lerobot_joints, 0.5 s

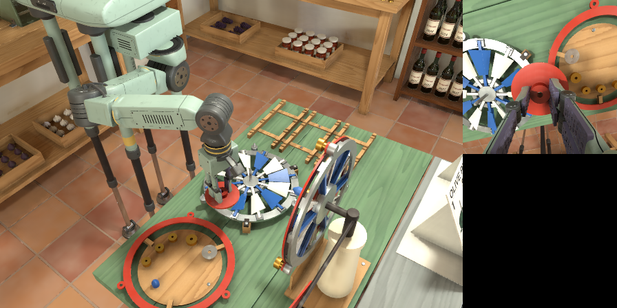R joints 86 106 -78 100 -73 98 34, 633 -272 158, 1 -1 -100, -29 -96 1, 28. Torso joints 617. Base. Camera 1052 -776 907, -44 58 -69, 82 56 -5
{"j1.pos": 86.2, "j2.pos": 105.7, "j3.pos": -78.0, "j4.pos": 100.5, "j5.pos": -73.1, "j6.pos": 98.4, "j7.pos": 33.9, "grip.pos": 24, "t1.pos": 617.1, "forward.pos": 0.0, "left.pos": 0.0, "turn_left.pos": 0.0}

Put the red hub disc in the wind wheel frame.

{"j1.pos": 79.6, "j2.pos": 107.9, "j3.pos": -77.4, "j4.pos": 114.9, "j5.pos": -68.7, "j6.pos": 93.5, "j7.pos": 54.6, "grip.pos": 15, "t1.pos": 616.8, "forward.pos": 0.0, "left.pos": 0.0, "turn_left.pos": 0.0}
